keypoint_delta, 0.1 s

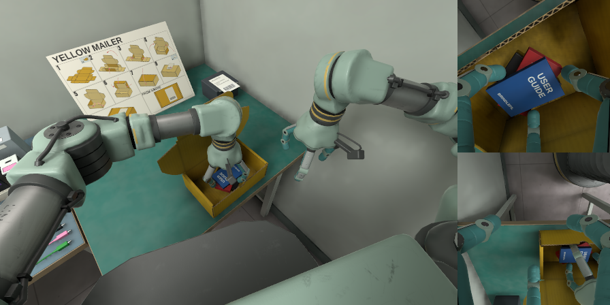R 185 445 329, -2 100 3, -99 -1 -15, 89, tips 0 -53 146, 46 26 147, -46 26 147. L -12 565 358, 0 100 0, -75 0 -66, 78, tips 0 46 146, 40 -24 147, -41 -24 147. Base. Head -19 52. Camera 1420, 0 79 62, 100 0 0

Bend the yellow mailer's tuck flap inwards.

R500500500504500501495500499t500499500i500500500m500500500 L500500500495500495505500505t500504500i503498500m497499500 B500500500
